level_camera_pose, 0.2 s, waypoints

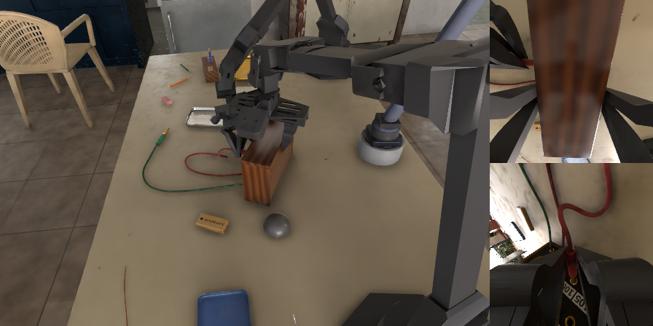R -42 504 585, 9 71 -70, 28 65 70, 8. L 28 444 535, 0 100 2, 93 1 -38, 58. Camera 545, -4 68 73, 100 5 0
R490626396509571430528565570008 L507611384500600502593501462058

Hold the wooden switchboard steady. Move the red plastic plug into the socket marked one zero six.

R490626396509571430528565570000 L507611384500600502592501461048
